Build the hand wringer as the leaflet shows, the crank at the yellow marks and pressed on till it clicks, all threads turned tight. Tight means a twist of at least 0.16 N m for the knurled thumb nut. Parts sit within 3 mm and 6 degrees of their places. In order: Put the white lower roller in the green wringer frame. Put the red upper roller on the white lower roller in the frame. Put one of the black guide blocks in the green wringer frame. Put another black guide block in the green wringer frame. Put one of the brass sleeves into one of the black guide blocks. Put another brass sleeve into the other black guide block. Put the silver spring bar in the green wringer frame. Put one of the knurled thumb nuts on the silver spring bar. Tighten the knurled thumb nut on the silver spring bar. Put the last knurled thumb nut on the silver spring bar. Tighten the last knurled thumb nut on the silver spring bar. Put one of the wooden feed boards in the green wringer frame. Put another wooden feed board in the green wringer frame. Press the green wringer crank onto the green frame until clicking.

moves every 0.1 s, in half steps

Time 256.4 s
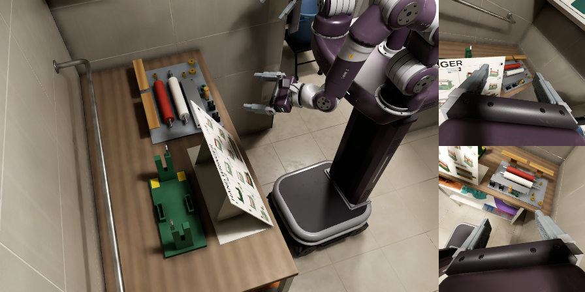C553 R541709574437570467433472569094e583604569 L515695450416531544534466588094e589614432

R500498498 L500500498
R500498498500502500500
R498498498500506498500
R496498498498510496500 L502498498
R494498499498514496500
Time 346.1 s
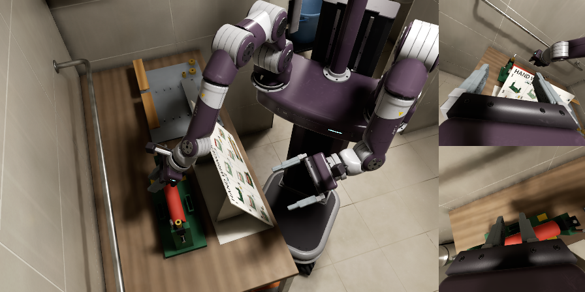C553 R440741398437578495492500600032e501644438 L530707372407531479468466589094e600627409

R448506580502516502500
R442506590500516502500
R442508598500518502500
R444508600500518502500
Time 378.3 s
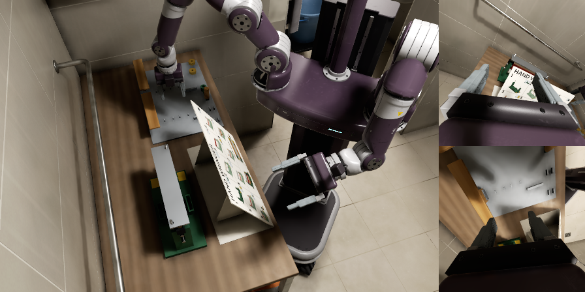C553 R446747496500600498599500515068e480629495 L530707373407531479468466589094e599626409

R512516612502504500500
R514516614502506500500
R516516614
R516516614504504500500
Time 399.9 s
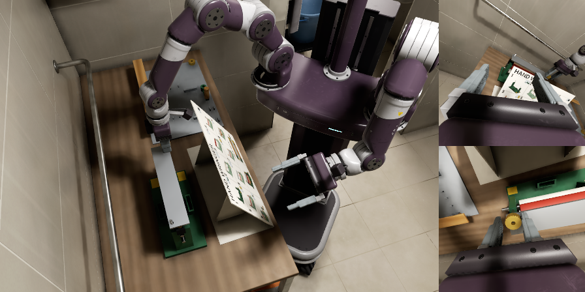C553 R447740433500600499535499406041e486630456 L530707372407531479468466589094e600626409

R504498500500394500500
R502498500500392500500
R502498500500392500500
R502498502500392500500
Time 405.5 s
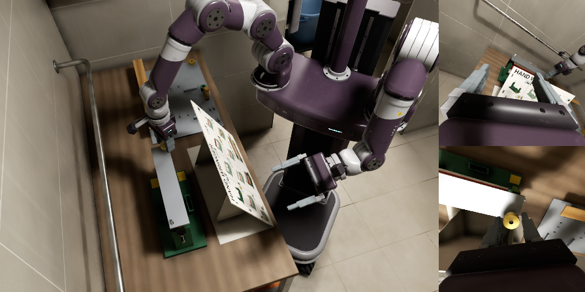C553 R447740433500600498432501574041e487630457 L530707372407531479468466589094e600626409

R502496502
R500500500500474500500
R500500498500432500500
R502498500500404500500
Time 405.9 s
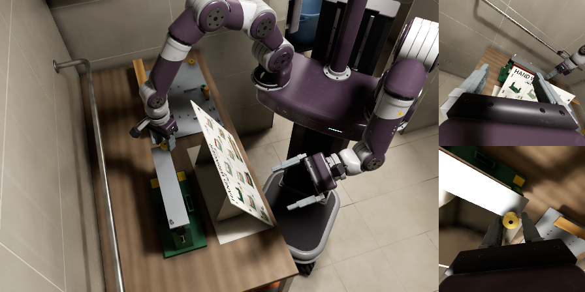C553 R447740433500600499413501549041e487630457 L530707372408532479468466589094e600626409

R504496502500394500500
R504496502500392500500
R502498502500392500500
R502498500500394500500
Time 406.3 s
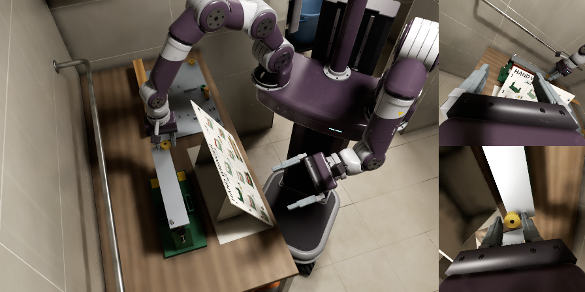C553 R447740433500600499404500473041e487630457 L530707372407531479468466589094e600626409

R502498500500394500500
R502498500500392500500
R502498502500392500500
R502498502500392500500
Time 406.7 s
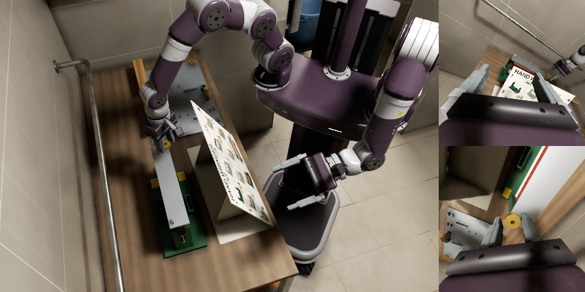C553 R447740433499600499452499412041e487630456 L530707372407531479468466589094e600626409

R502498502500394498500
R502498502500394498500
R502498502500394500500
R502498500500394500500
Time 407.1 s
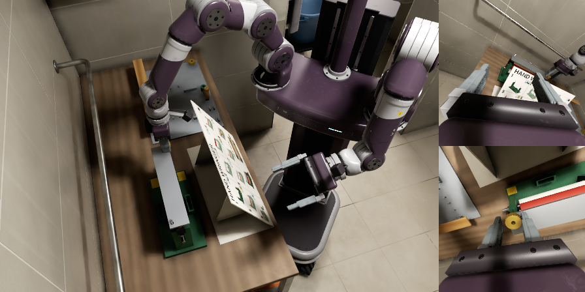C553 R447740433500600499527499404041e487630457 L530707372408532479468466589094e600626409

R504498500500394500500
R502498500500392500500
R502498502500392500500
R502498502500392500500
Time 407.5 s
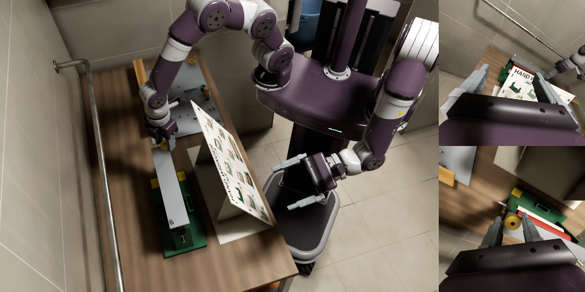C553 R447740433500600499587500452041e487630457 L530707372407531479468466589094e600626409

R502498502500394500500
R502496500500394500500
R502496500500392500500
R502498500500392500500
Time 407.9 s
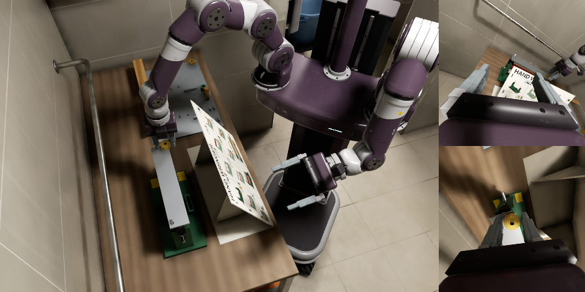C553 R447740433500600499598501518041e487630457 L530707372407531479468466589094e600626409

R504498502500394500500
R504498502498394500500
R502498502498394500500
R502498502500394500500
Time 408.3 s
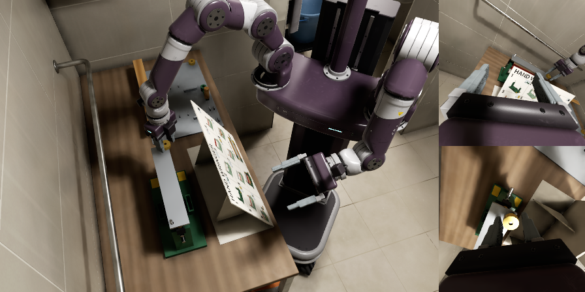C553 R447740433500600498549502587041e487630457 L530707372407531479468466589094e600626409

R502498500500394502500
R502498500500420502500
R502498502500462500500
hold
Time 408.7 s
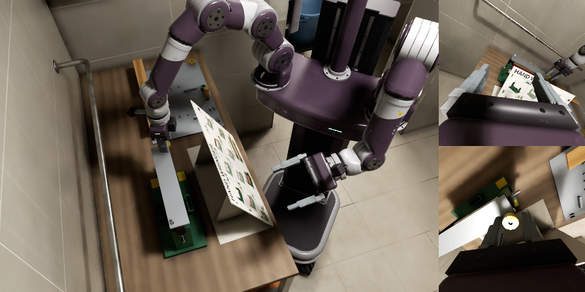C553 R447740433500600499504501600041e487630457 L530707372407531479468466589094e600626409

hold
R502498500500500500481
hold
hold
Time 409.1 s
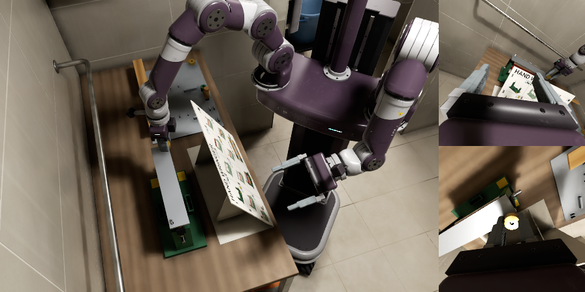C553 R447740432500600498504502600029e487631457 L530707372408532479468466589094e600626409

hold
R504498506500502500500
R504498506500528500500
R504498506500570500504
R504498506500598500500
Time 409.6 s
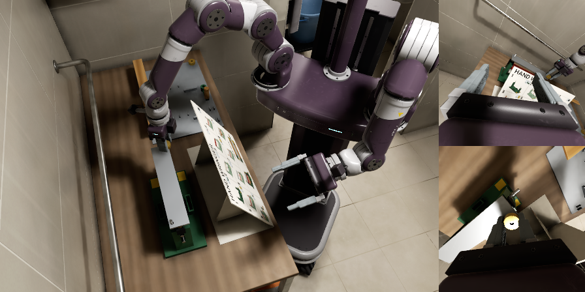C553 R447740432500600498527502596029e487630457 L530707372408532479468466589094e600626409

R504496506500606500500
R504496506500608500500
R504496506500610500500
R504496506500610500500
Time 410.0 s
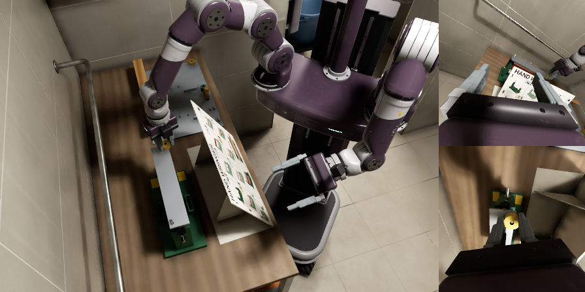C553 R447740432499600498587501550029e487630457 L530707372408532479468466589094e600626409

R502496506500608500500
R502496506500608500500
R502496506500608500500
R502496506500608500500
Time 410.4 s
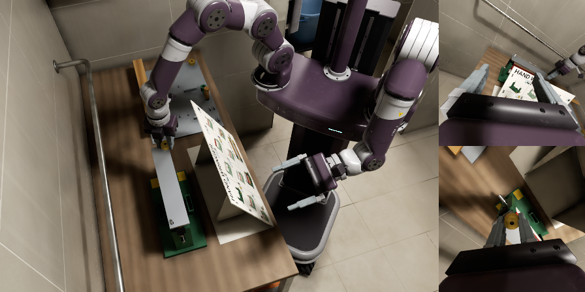C553 R447740432499600498596500474029e487630457 L530707372407531479468466589094e600626409

R502496506500608500500
R502496506500610500500
R502496506500608500500
R502496506500610500500e494496496 Le500500500
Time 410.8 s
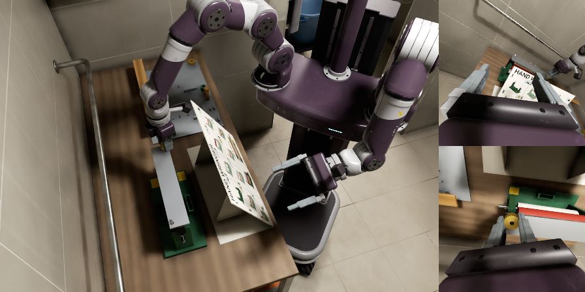C553 R447740432499600498550499413029e487630457 L530707372407531479468466589094e600626409

R502496506500608500500
R502496506500608500500
R502496506500608500500
R502496506500610500500
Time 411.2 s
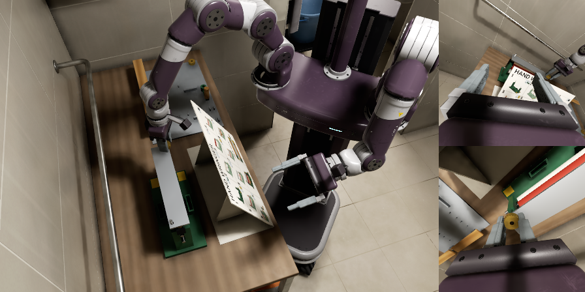C553 R447740432499600499474499404029e487630456 L530707372407531479468466589094e600626409

R502496506500608500500
R502496506500608500500
R502496506500610500500
R502496506500608500500
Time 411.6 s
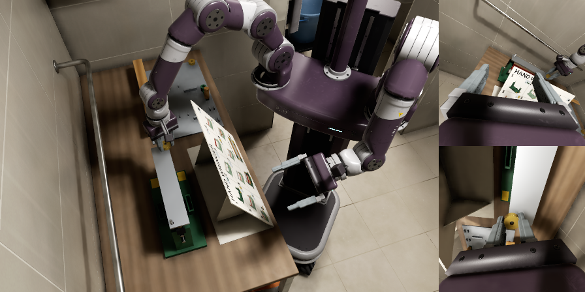C553 R447740432500600499413499451029e487630456 L530707372407531479468466589094e600626409

R502496506500608500500
R502496506500608500500
R502496506500608500500
R504496506500610500500
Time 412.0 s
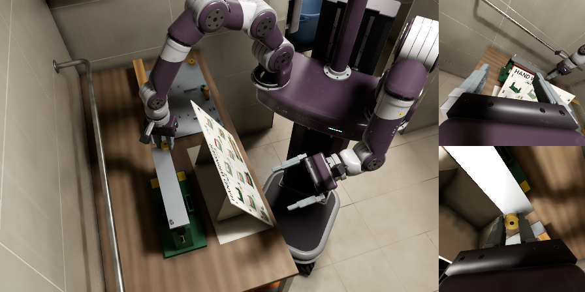C553 R447740432500600499403500526029e486630456 L530707372407531479468466589094e600626409

R504496506500610500500
R504496506500580500500
R504496506500538500500
hold
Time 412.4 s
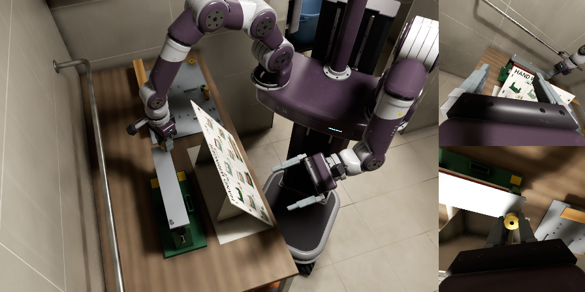C553 R447740432500600498432501573029e486630456 L530707372408532479468466589094e600626409

hold
R504494506500502500500
R504494506500502500512
hold
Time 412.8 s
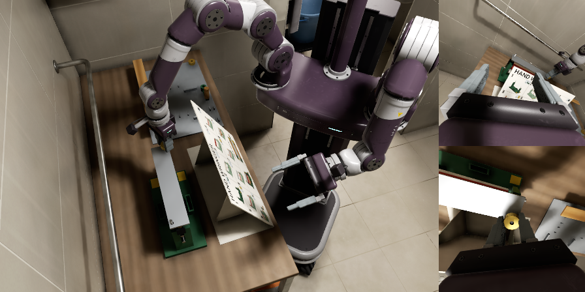C553 R447740432500600498433501574042e487630457 L530707372408532479468466589094e600626409

R502496504
hold
R500500498500490500500
R502498500500452500500
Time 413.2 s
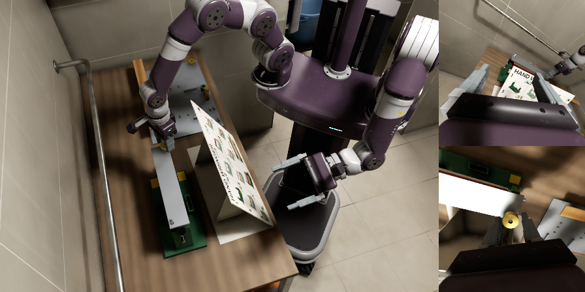C553 R447740433500600498431501572041e486630457 L530707372407531479468466589094e600626409

R504496502500414500500
R504496502500396500500
R502498502500392500500
R502498500500392500500
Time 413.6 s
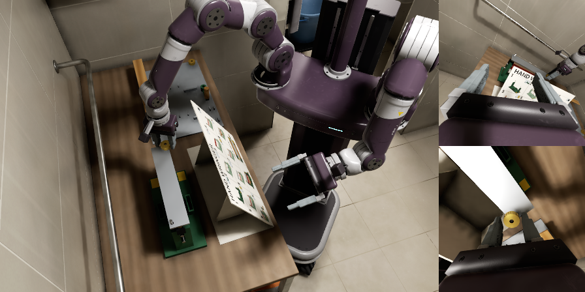C553 R447740433500600499401500511041e487630456 L530707372407531479468466589094e600626409

R502498500498394500500
R502498500498394500500
R502498502500394500500
R502498502500394500500
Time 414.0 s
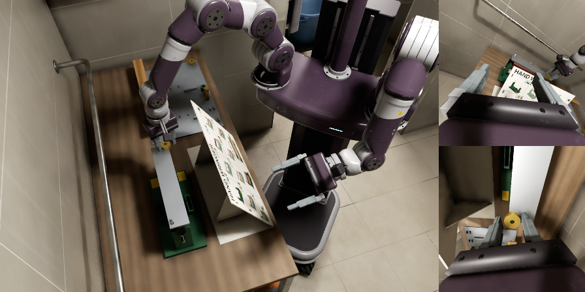C553 R447740433500600499422499438041e487630456 L530707372407531479468466589094e600626409

R502498502500394500500
R502498502500392500500
R504498500500392500500
R504498500500394500500
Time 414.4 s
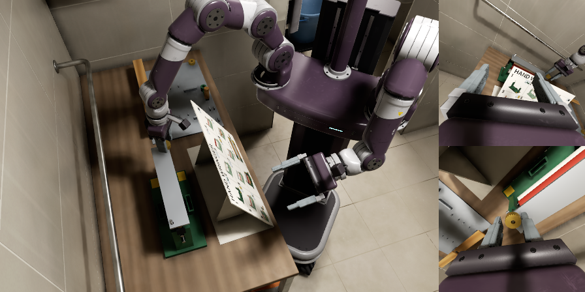C553 R447740433500600499489499401041e487630456 L530707372407531479468466589094e600626409

R502498502500394500500
R502498502500394500500
R502498502500394500500
R502498500500392500500
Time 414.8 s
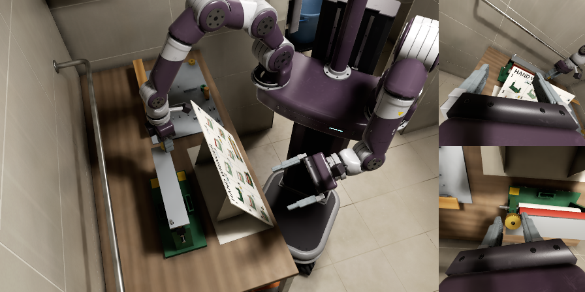C553 R447740433500600499562499422041e487630457 L530707372407531479468466589094e600626409

R502498500500392500500
R502498502500394500500
R502496502500394500500
R502496502500394500500
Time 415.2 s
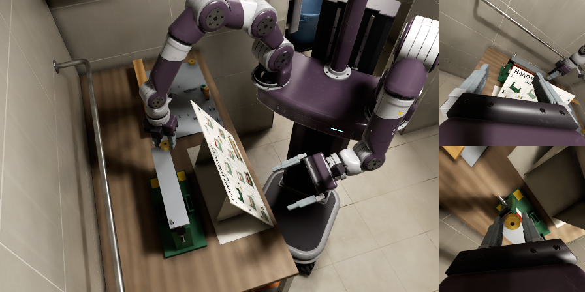C553 R447740433500600499599500489041e487630457 L530707372407531479468466589094e600626409

R504498500500394502500
R504498500500392502500
R502498500500394500500
R502498502500394500500
